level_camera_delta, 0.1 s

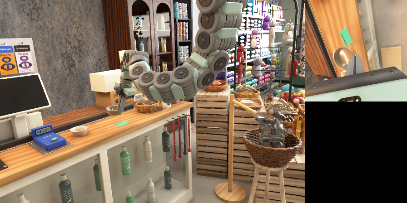R -192 320 1177, -30 91 27, 67 40 -63, 3. Base. Camera 607, -2 24 97, 100 6 0

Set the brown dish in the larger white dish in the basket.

R539495481500500498497 B500500500
